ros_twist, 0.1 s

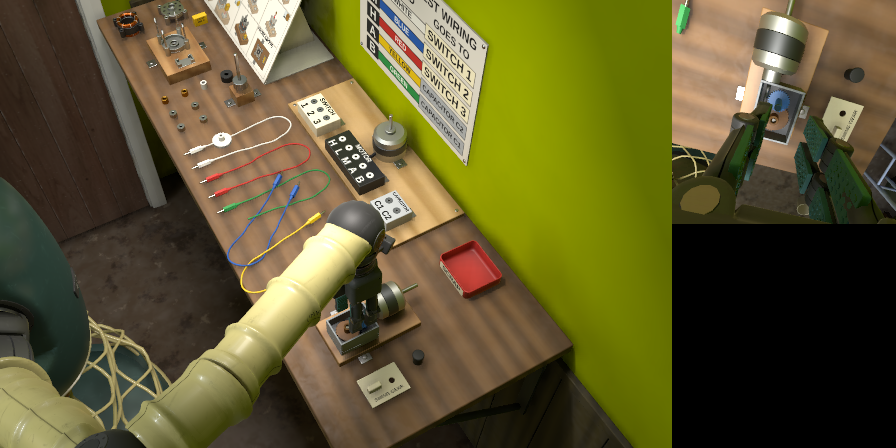R 682 -296 122, 0 -1 -100, 19 -98 1, 36. Camera 473 -914 1246, 17 57 -80, 95 -31 -2

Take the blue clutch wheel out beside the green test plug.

twist: {linear: {x: -0.001, y: 0.013, z: -0.005}, angular: {x: 0.00, y: 0.00, z: 0.00}}
gripper: {position: 0.036}
